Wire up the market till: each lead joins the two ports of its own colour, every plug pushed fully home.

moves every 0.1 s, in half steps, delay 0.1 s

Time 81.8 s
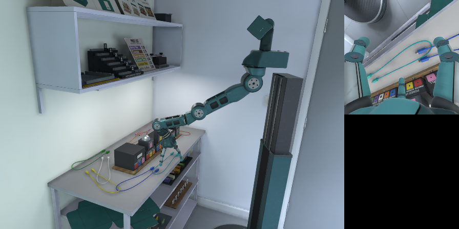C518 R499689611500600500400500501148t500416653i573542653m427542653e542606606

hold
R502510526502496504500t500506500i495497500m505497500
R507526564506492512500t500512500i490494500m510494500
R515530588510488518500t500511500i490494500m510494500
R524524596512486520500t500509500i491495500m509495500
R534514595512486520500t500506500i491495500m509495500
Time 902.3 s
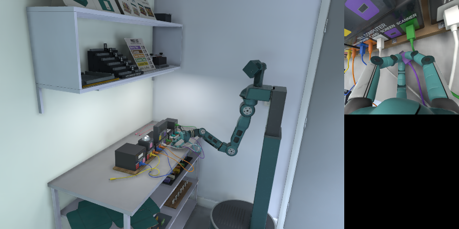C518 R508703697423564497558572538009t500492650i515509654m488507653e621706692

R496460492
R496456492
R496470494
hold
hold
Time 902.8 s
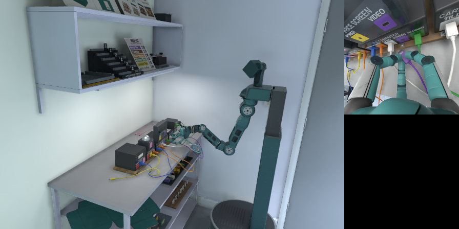C518 R507694696423564498558572538008t500492650i515509654m489506652e617705693

hold
R498506496508508494500
R496510492518518486500
R494512490522520484500
R494512490522520484500
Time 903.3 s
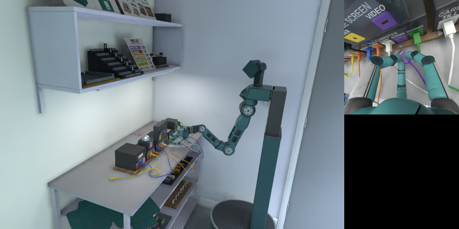C518 R506696695427568509566565538008t500492650i515509654m490506652e615704691

R494512492524520484500
R496512494524520486500
R494512494522520486500
R494512492522520484500
R494512492522520484500
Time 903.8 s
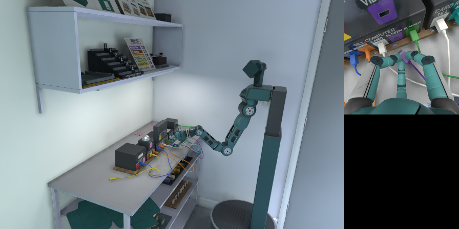C518 R505699694442572537581546537008t500492650i515509654m490506652e609702685

R494514492520520486500
R498514496514512492500
R500514498
R502512500
R500508502
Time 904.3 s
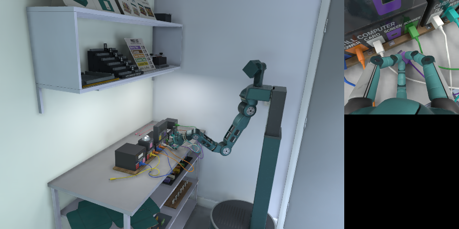C518 R505703693453571552588535532008t500492650i515509654m490506652e604700680

Rt500497501i493496496m503498498
R500500500t500492502i498499498m497502500
Rt500489502i502501498m493504500
Rt500491502m492505501
Rt500495501i502501499m492504501
